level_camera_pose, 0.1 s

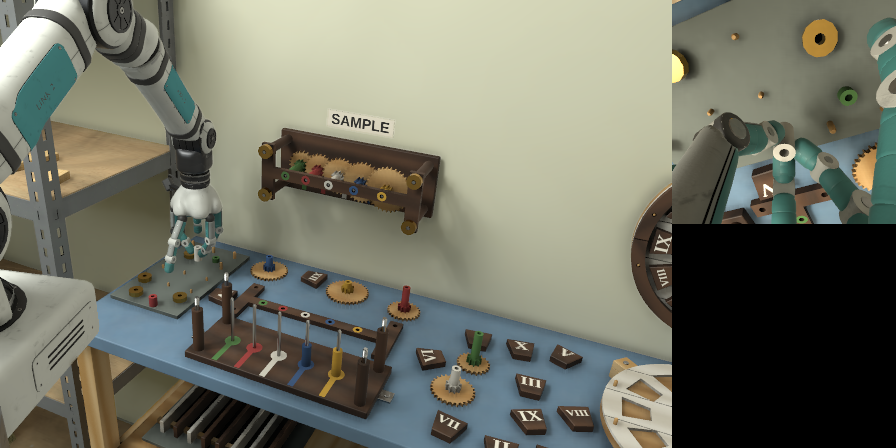R -260 616 1143, -1 100 0, 99 1 -11, 11, tips 0 -13 146, 90 -29 144, 8 11 146, -8 11 146, -90 -29 145. Base. Camera 688, 3 43 90, 100 -6 0
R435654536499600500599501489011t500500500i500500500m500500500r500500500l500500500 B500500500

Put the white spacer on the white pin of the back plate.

R437646532499600500600501500000t500511494m494492495r505492495
